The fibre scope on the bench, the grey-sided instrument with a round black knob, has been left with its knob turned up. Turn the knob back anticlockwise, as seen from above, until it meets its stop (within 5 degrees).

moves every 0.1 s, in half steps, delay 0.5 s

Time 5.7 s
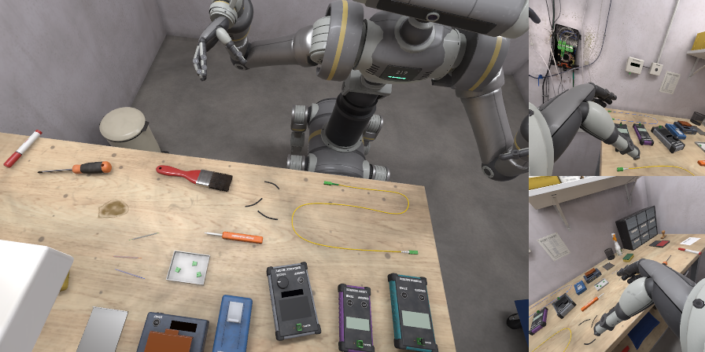C561 R482606381542550424413501451081t513490603i518589604m503590605r489590602l476588586e489657460 L630605315417548472484528595080t513510603i518411604m503411605r489410602l476412586e688667359

hold
R499508496e498508492 L499510496e511504501
R500524492502500500500e499524478 L500528492502500500500e529512501
R500542490504500499500e500544467 L499552486506500499500e539528499
R500552492e506556468 L497586472512500499500e525552502
R500552498e509560471 L495610462516500498500e508572506
R499544502500500500500e508554473 L494610460518500498500e500574502
R501536504e504546474 L496594466516500498500e499562494
R502530508498500500500e501542477 L498580474512500499500e502556491
R500518510496500501500e497534478 L498556484508500500500e503542481
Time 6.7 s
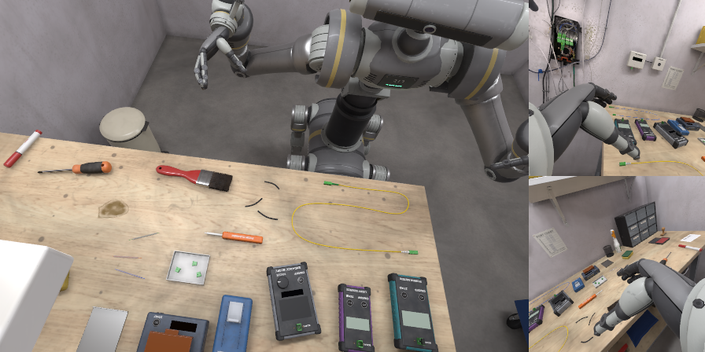C561 R482613380543551426413502452081t513490603i518589604m503590605r489590602l476588586e489662456 L629614312417549473484525595080t513510603i518411604m503411605r489410602l476412586e692670359

R500504508e494518485
hold
hold
R500502500500500500500
hold
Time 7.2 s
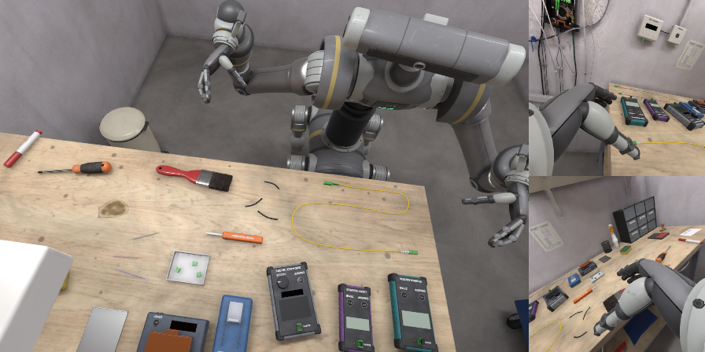C561 R482624381542551425412502452081t513490603i518589604m503590605r489590602l476588586e491676449 L628641303418554481484511598080t513510603i518411604m503411605r489410602l476412586e693688359

hold
R500500500i499500500m500489500r500496501
Ri497500500m500467492r500476499l501487505
Ri496500500m501452473r501449481l504461502
Ri496500500m502459461r502449459l506446482
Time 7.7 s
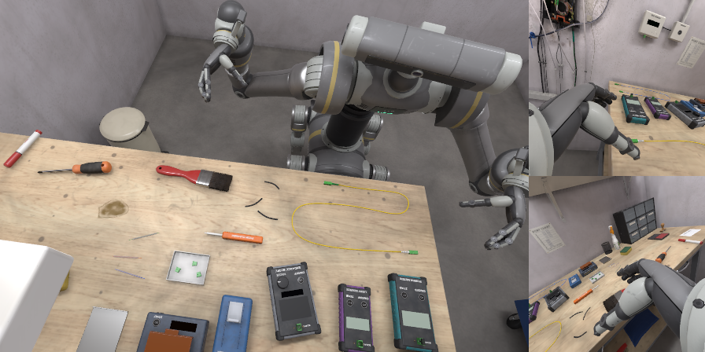C561 R482623381542550424413501452081t513490603i518589604m503590605r489590602l476588586e490678447 L628642303418554481484510598080t513510603i518411604m503411605r489410602l476412586e694690357

Rm502478465r503469456l505458462
Rr502492470l503482463
Rm500499493
Rm500500498l500501495
R502498491502500500500t500502501i500497501r500500499l500500497
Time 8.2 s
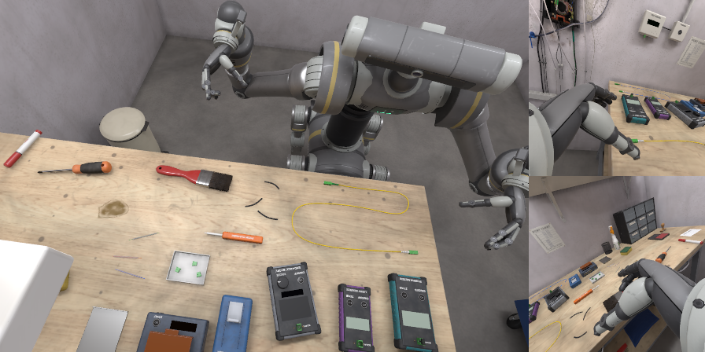C561 R482623381542550424413501452067t513490603i515589604m504549590r488552595l478563591e490678447 L628642303418554481484510598080t513510603i518411604m503411605r489410602l476412586e694690357

R502492468505500497500t500506501i500494501
R504484443512502491500t500509501i500491501
R509478419518504489500t500511501i500490500
R513476404522504488500t500509501i500494499
R520478396522506490500
